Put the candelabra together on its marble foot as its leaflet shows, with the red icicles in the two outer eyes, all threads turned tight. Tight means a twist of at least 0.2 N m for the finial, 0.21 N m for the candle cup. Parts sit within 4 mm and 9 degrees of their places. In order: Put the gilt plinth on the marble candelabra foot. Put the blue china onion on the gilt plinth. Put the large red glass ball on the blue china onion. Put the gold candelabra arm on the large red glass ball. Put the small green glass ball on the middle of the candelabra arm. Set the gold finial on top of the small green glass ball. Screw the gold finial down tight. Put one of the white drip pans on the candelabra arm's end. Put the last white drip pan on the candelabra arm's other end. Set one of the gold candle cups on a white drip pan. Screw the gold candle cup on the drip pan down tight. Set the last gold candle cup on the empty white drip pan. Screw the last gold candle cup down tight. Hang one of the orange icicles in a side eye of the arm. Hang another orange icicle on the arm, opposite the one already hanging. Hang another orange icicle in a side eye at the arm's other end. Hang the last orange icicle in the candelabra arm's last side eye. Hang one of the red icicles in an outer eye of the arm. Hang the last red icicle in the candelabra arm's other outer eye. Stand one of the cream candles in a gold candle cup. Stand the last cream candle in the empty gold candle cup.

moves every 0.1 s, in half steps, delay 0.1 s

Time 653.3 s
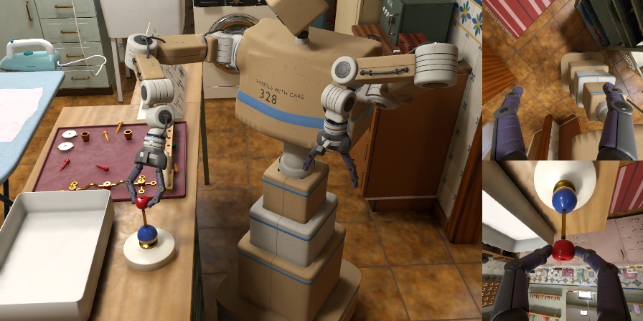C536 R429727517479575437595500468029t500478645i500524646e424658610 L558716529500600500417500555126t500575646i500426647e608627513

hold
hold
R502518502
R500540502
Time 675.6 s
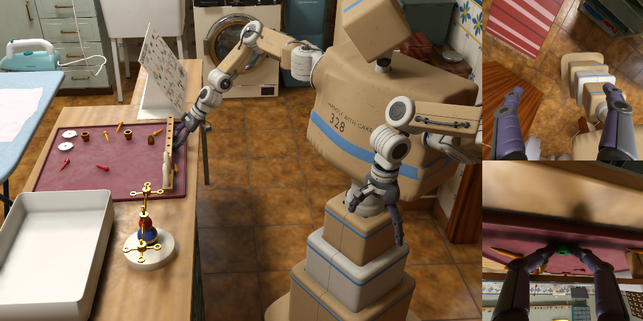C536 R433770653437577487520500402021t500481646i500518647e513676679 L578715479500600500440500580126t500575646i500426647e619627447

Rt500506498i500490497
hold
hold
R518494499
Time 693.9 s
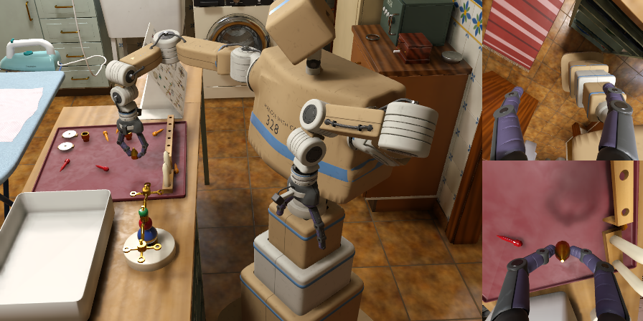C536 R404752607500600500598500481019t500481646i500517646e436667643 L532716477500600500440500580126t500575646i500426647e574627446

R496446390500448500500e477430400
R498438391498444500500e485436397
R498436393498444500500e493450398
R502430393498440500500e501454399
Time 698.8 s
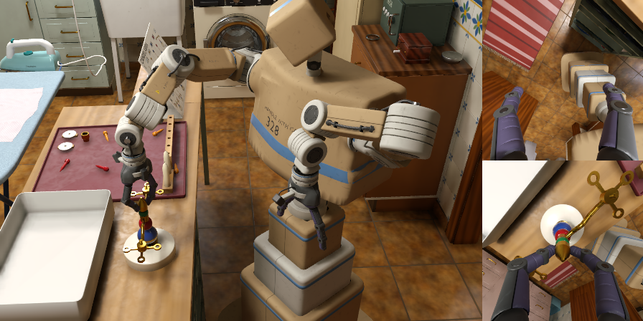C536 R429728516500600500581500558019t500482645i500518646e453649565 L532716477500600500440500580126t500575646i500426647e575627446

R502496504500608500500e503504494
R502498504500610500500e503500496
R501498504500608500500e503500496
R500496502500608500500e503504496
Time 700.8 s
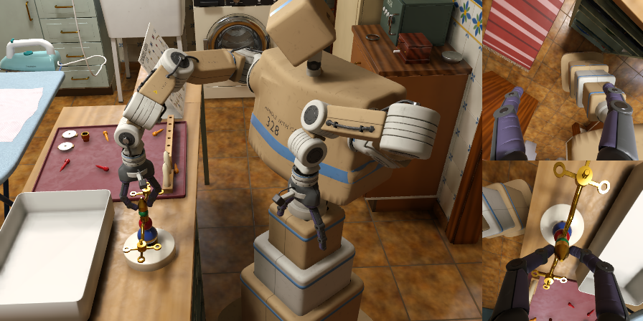C536 R428729516500600500406500466022t500479646i500518646e453651565 L532716476500600500440500580126t500575646i500426647e575627446

hold
hold
Ri500502500
hold
Rt500499500
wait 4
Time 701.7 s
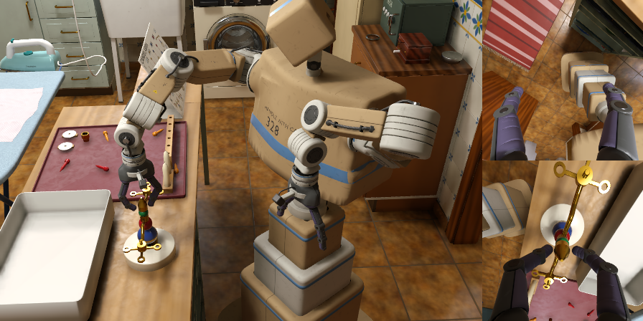C536 R428729516500600500406500466031t500476646i500523646e453651565 L532716477500600500440500580126t500575646i500426647e575627446

R501500508
R501500510
hold
hold
hold
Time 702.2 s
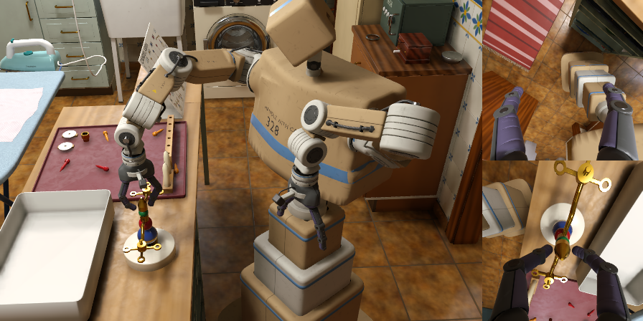C536 R428729517500600500406500466031t500476646i500523646e452651565 L532716477500600500440500580126t500575646i500426647e575627446

R502498504498456500500e502488502
R504498501498410500500
R504496503500390500500
R502496504500390500500
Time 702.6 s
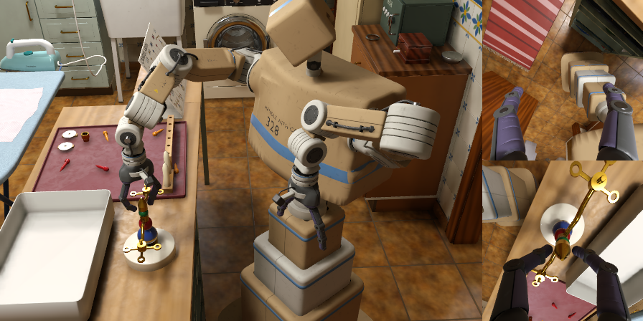C536 R429729517500600500427500431031t500476646i500523646e452648567 L532716477500600500440500580126t500575646i500426647e575627446

R502498502500388500500
R502496502500388500500
R502496504500390500500e505498495
R502496504500388498500e501506496
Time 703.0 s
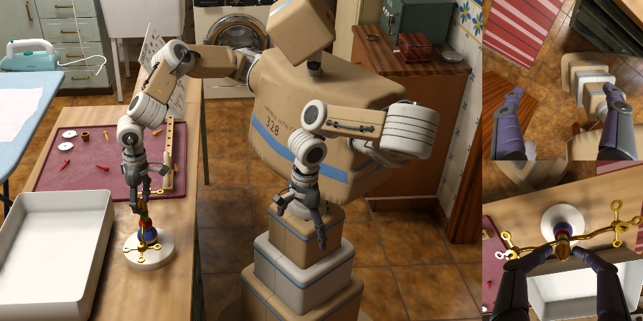C536 R429729517500600500499500400031t500476646i500523646e454645567 L532716477500600500440500580126t500575646i500426647e575627446

R502500504500386498500e501510494
R502498504500386500500e501510494
R502498504500386500500
R501498504500388500500e503502496
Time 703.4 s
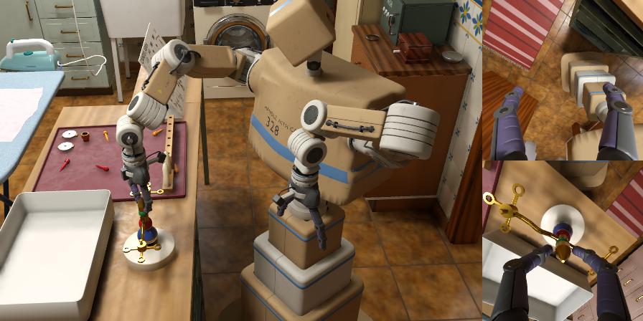C536 R429729517500600500572500430031t500476646i500523646e453646567 L532716477500600500440500580126t500575646i500426647e575627446

R502498504500390500500e503504496
R502498504498388500500e501506494
R502498504500390500500e503506494
R501498504500388500500e503506494
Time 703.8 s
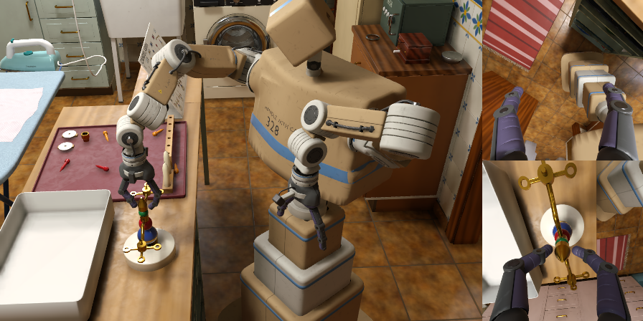C536 R429729516500600500600500493031t500476646i500523646e453646567 L532716477500600500440500580126t500575646i500426647e575627446

R501498504500388500500e503504496
R502496504498386500500e501504496
R502496504500386500500e502504498
R502498504500390500500e503506494
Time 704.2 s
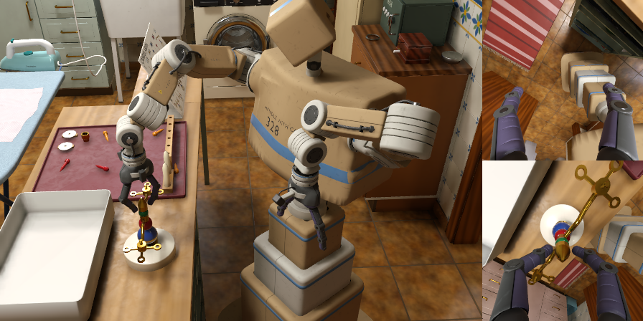C536 R429729517500600500574500568031t500476646i500523646e454646566 L532716477500600500440500580126t500575646i500426647e575627446

R501498504500390500500e503506494
R501498504500388500500
R501498504498386500500e500502498
R502498504498386500500e499506496
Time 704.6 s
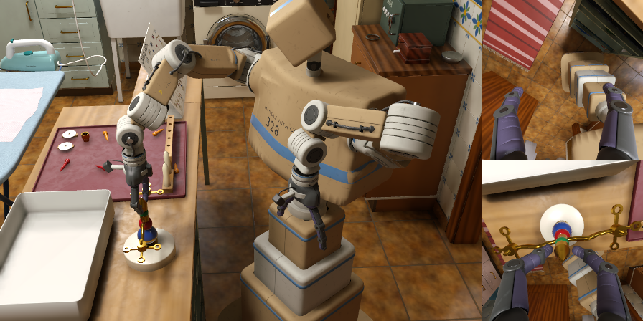C536 R429729517500600501493499600031t500476646i500523646e454645566 L532716477500600500440500580126t500575646i500426647e575627446

R502498504500388500500e499508496
R502498504500388500500t500505500i500496500
R502498504500388500500e504496498
R501498504500396500500t500505500i500496500
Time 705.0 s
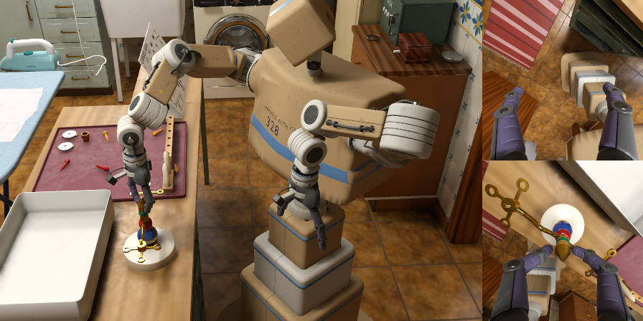C536 R429729516500600500430499571030t500477646i500523646e454645566 L532715477500600500440500580126t500575646i500426647e575627446

R501498504500432500500t500505500i500496500
Rt500502499i500498499
R502496504498508500500t500505498i500493498
R501496504498532500500t500509496i500487495
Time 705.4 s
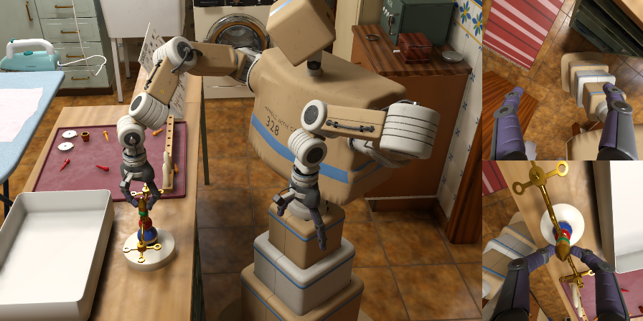C536 R429729517499600501405499530022t500481646i500520646e454643567 L532716476500600500440500580126t500575646i500426647e574627446

R501498504500566500500t500510496i500485494
R501498504500596500500t500511496i500485494
R502496504500610500500i500486495
R501496504500612500500
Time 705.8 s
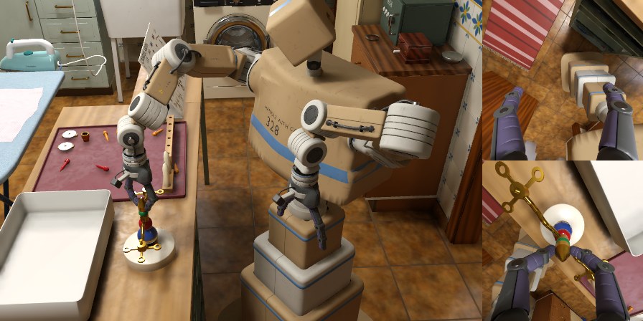C536 R429729516500600500432500574019t500482646i500518646e453647566 L532716477500600500440500580126t500575646i500426647e574627446

R502496504500614500500
R502496504500612500500e503512492
R501498506500610500500e505502493
R503496506500612500500e503502496
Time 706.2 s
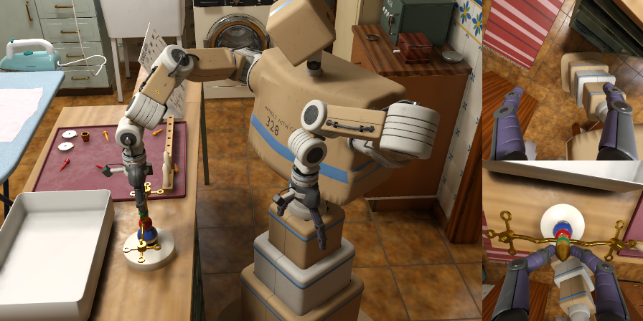C536 R429729516500600500507500600019t500482646i500518646e453649566 L532716477500600500440500580126t500575646i500426647e575627446

R503496506500614500500e503506494
R501498506500614500500e503504494
R503496506500614500500e505504491
R503496506500614500500e503502496
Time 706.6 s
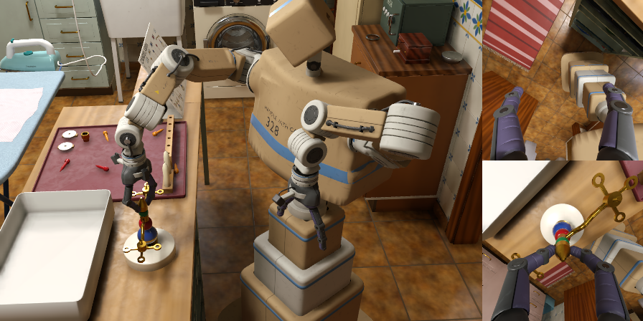C536 R429729516501600500570499571019t500482646i500518646e453649566 L532716476500600500440500580126t500575646i500426647e575627446

R503498506500616500500e501506496
R503496506500612500500e503504494
R503496506500616500500e501504496
R503496506500614500500e503500496
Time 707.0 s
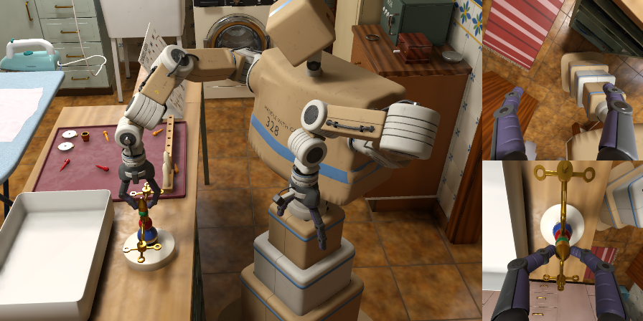C536 R429729516500600500599500487019t500482646i500518646e452649566 L532716476500600500440500580126t500575646i500426647e575627446

R503498506500612500500e503502496
R503498506500612500500e503502496
R503496506500612500500e503502496
R502496504500616500500e503502496
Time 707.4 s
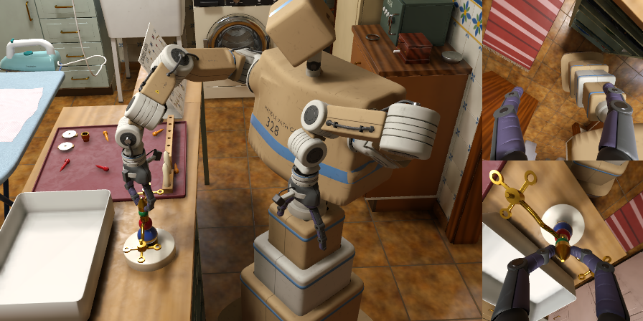C536 R429729516500600500559500419019t500482646i500518646e452649566 L532716477500600500440500580126t500575646i500426647e575627446

R502496504500614500500
R502496504500616500500e501506496
R502498504500616500500e502500500
R502496504500614500500e504500498
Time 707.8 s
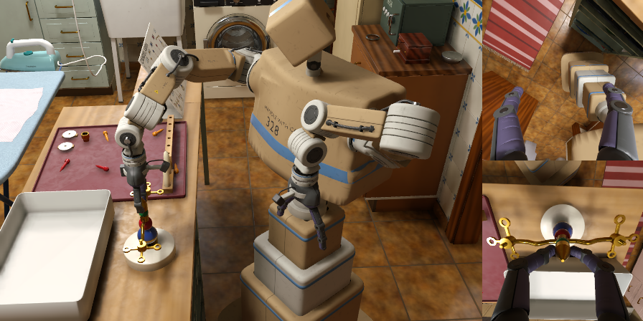C536 R429729516500600500482500402019t500482646i500518646e452649566 L532716477500600500440500580126t500575646i500426647e575627446

R502496504500614500500e503504496
R502498504500616500500
R502496504500612500500
R502496504500606500500t500508497i500489496e501512494
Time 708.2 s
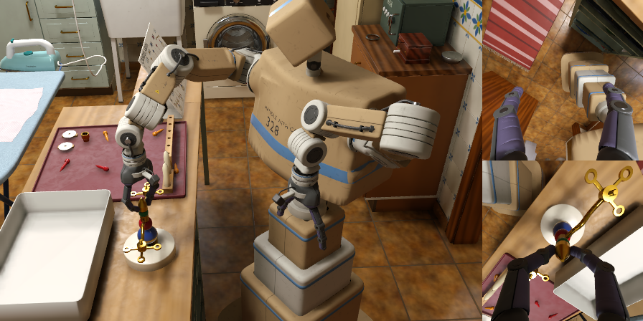C536 R429729516500600500415500447019t500482646i500518646e452651565 L532716477500600500440500580126t500575646i500426647e575627446

R502498504500566500500t500503499i500496499
R502496504500526502500t500499500i500501500
Rt500497500i500503500
R502498504500500500500t500496500i500504500
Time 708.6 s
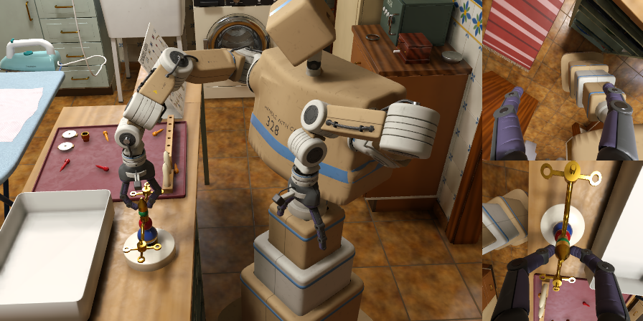C536 R429729516499600500401499484022t500480646i500519646e452651565 L532716477500600500440500580126t500575646i500426647e574627446

hold
hold
Rt500499500
Rt500499500i500501500
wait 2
